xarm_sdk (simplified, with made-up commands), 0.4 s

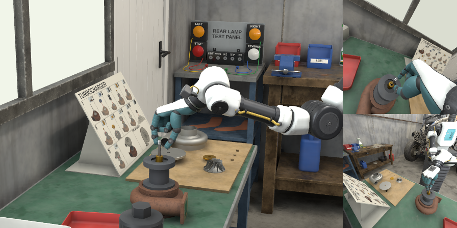R 640 -289 192, 22 0 -98, 64 -76 14, 10, tips 15 29 124, 16 64 125, 7 44 67, -9 40 60, -22 41 54. Base. Camera 1022 1155 655, -26 -93 -25, -96 27 2
arm.set_servo_cartesian([639.6, -289.4, 192.0, 171.8, -9.4, 41.4])
arm.set_gripper_position(91)
arm.move_thumb(14.9, 28.8, 124.0)
arm.move_index(15.6, 64.4, 124.7)
arm.move_middle(6.7, 43.8, 66.9)
arm.move_ring(-9.5, 40.3, 60.3)
arm.move_little(-21.9, 41.2, 54.3)
base.move(0.0, 0.0, 0.0)

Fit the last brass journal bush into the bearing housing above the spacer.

arm.set_servo_cartesian([631.2, -295.3, 216.9, 175.0, -3.5, 58.3])
arm.set_gripper_position(118)
arm.move_thumb(15.0, 27.6, 123.9)
arm.move_index(14.9, 66.8, 125.7)
arm.move_middle(6.7, 44.1, 70.3)
arm.move_ring(-9.5, 40.1, 63.8)
arm.move_little(-21.4, 39.8, 59.1)
base.move(0.2, 0.0, 0.0)
